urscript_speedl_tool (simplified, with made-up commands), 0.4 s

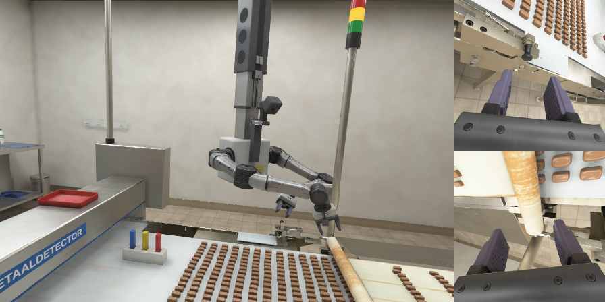R 481 482 1015, 41 91 4, -91 40 13, 65. L 327 509 1234, -38 53 -76, -88 -45 14, 46. Base. Camera 1515, 1 16 99, 100 -6 0

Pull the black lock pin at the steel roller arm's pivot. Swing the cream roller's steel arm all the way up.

right: speedl(in_tool([0.000, 0.000, 0.000, 0.00, 0.00, 0.00]), a=5)
right: rq_move(79)
left: speedl(in_tool([0.000, 0.000, 0.000, 0.00, 0.00, 0.00]), a=5)
left: rq_move(130)
set_base([0.006, -0.005, 0.027])
